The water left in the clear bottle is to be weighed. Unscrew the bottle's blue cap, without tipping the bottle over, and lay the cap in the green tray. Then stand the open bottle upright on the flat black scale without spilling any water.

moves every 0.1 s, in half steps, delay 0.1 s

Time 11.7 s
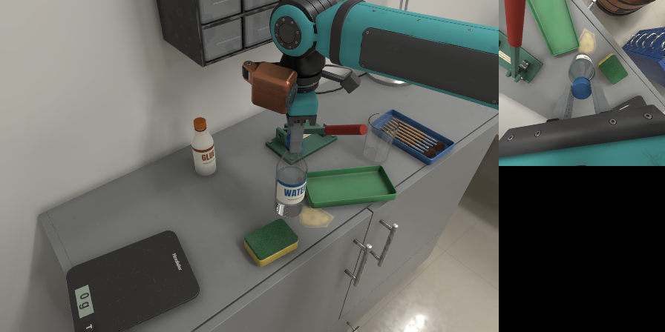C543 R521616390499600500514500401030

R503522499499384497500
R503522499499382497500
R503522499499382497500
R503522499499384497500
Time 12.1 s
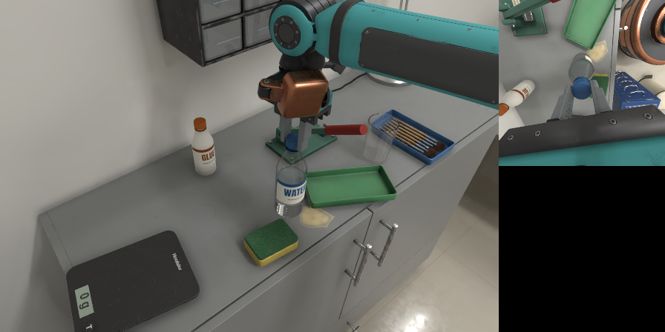C543 R521616390499600500578501437030

R503522499498384499500
R503522499500384500500
R502522501500384500500
R502522501500388500500
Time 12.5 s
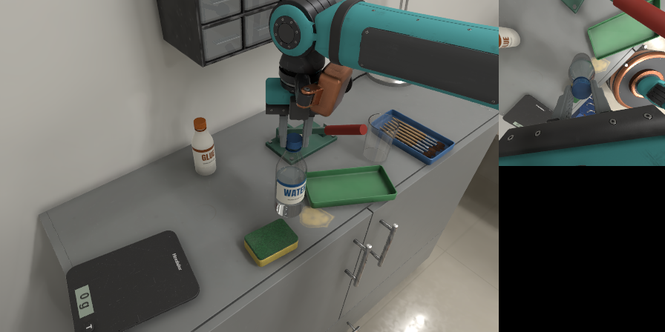C543 R521616390499600500599501515030

R502522501499410497500
R502520501500436500500
R502510501500464500500
R503500499
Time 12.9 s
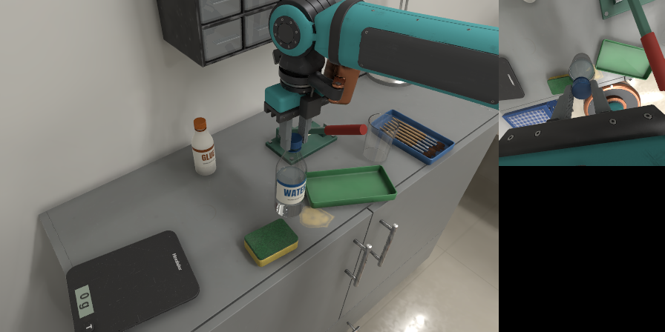C543 R521616390500600500583500556030

R501488498
R501474498
R504460498
R504454498
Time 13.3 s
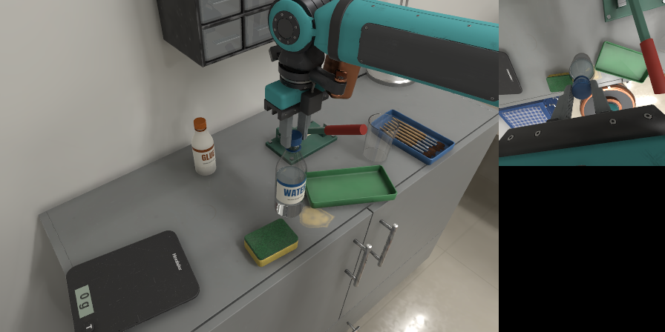C543 R521613390500600500581500559030

R503454499
R501458498
R501472498
hold
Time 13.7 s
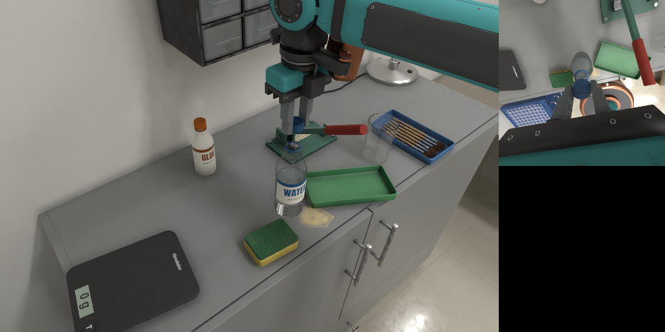C543 R521606390500600500581500559030

hold
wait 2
R529498499499514502500
R559498500500528504500
R598496498498546506500
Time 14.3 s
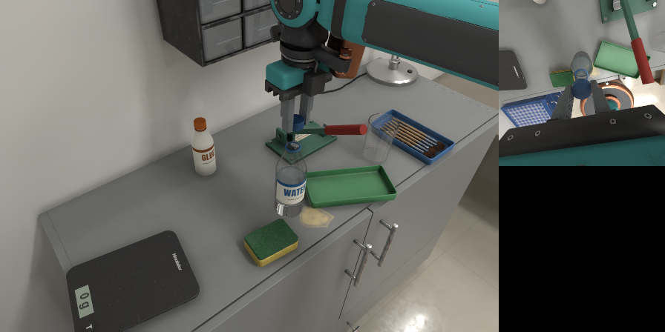C543 R522605390500600500582500557030

R623496497497560508500
R637496497496568507500
R641498498496570507500
R640498499496568507500
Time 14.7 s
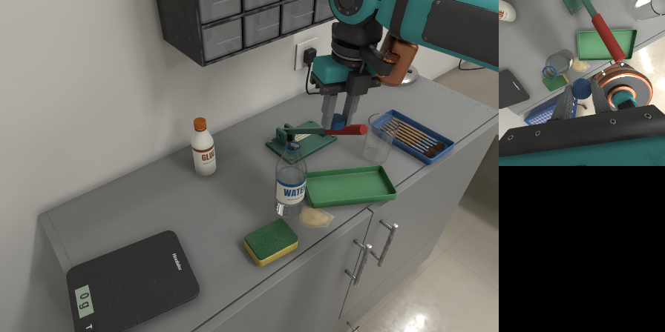C543 R543605390494600499597506525030

R640498499493568507500
R640502499490570508500
R637512502490570508500
R617542510491566506500
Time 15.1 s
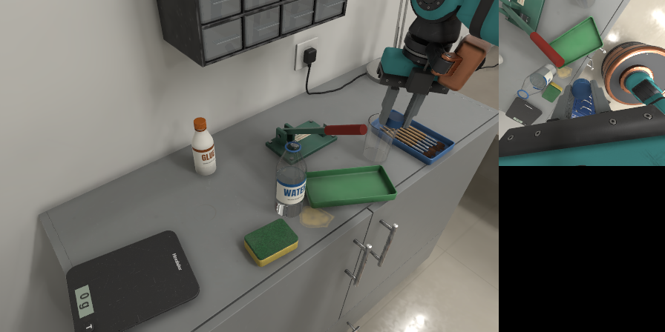C543 R569605390488599498597512480030

R589574521492558505500
R540606530493540503500
R496622536496522500500
R466628535498508499500
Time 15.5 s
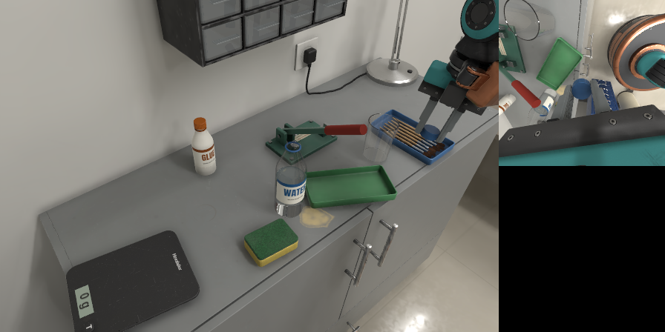C543 R586617394482598498582513444030

R454626535
R451622533
R451618533
R460598526
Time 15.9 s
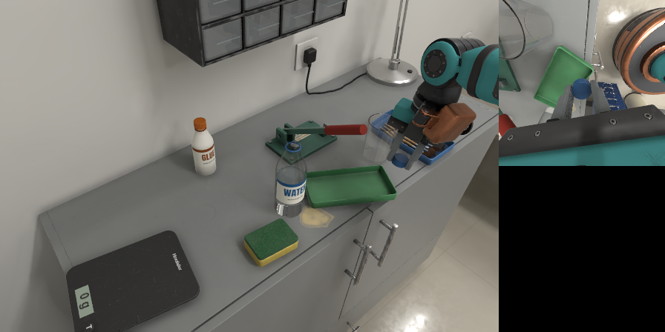C543 R579642401483599497580512441030

R471574519
R483548508
R490532501
R497516498
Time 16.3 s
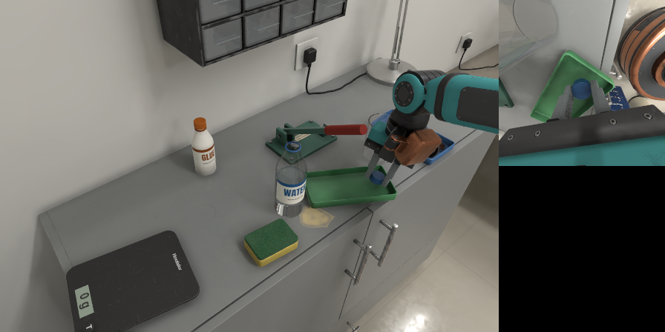C543 R572658405483599498580512441030

hold
hold
R501498498
hold
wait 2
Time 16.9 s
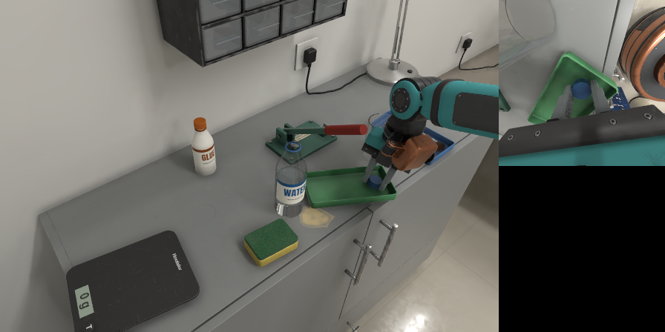C543 R572660405483598498580513441030

R498498499
R497498498
hold
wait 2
R501498498500500500514
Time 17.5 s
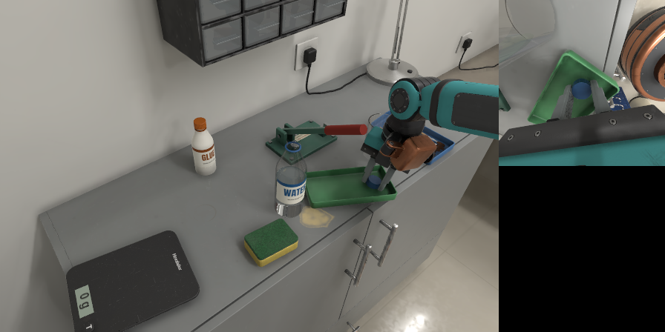C543 R571660405483599498580513441030

hold
hold
hold
R502494497
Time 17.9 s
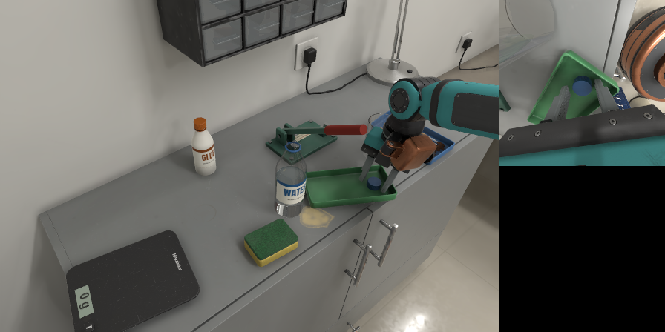C543 R571660405483599498580512441044

R508474495
R515450491
R527418484
R537396476500500500512
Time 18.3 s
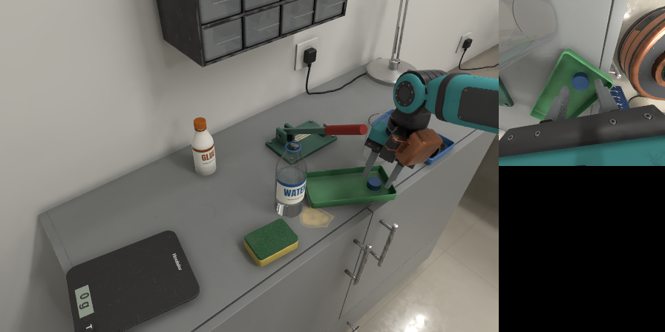C543 R573655404483598498580513441044

R544382469
R546380465
R547380463
R544380464
